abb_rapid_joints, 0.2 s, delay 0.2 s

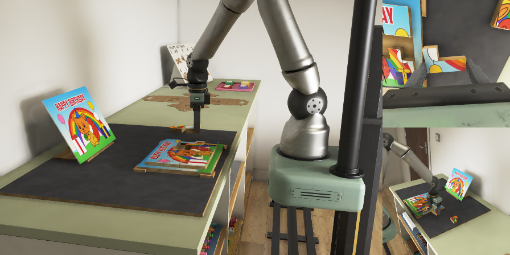R joints -20 19 -43 127 20 40 132, 406 -120 870, 0 0 -100, 19 -98 0, 76. Torso joints 444. Camera 124 1250 1242, 21 -94 -26, -98 -22 0
MoveAbsJ [-19.6,19.1,-42.7,127.1,20.0,40.5,132.0], vmax, fine, tool0;
g_MoveTo 76.1;
Set_torso [443.8];

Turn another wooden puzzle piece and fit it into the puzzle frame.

MoveAbsJ [-16.1,16.6,-33.5,127.2,14.0,39.8,101.9], vmax, fine, tool0;
g_MoveTo 67.1;
